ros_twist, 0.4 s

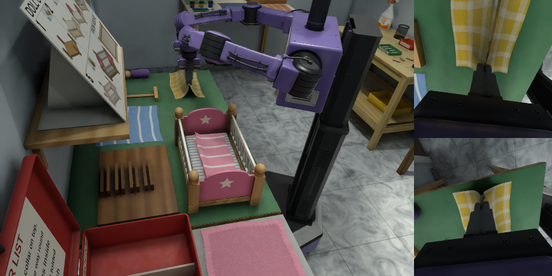R 608 -226 72, 0 -1 -100, -91 -42 0, 3. L 526 -52 72, 0 0 -100, -91 -42 0, 3. Base. Camera 156 1177 793, 16 -76 -63, -97 -25 5

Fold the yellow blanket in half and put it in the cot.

right_twist: {linear: {x: 0.001, y: 0.000, z: 0.086}, angular: {x: 0.00, y: 0.00, z: 0.00}}
right_gripper: {position: 0.000}
left_twist: {linear: {x: 0.001, y: -0.001, z: 0.088}, angular: {x: 0.00, y: 0.00, z: 0.00}}
left_gripper: {position: 0.003}
cmd_vel: {linear: {x: 0.000, y: 0.000}, angular: {z: 0.000}}
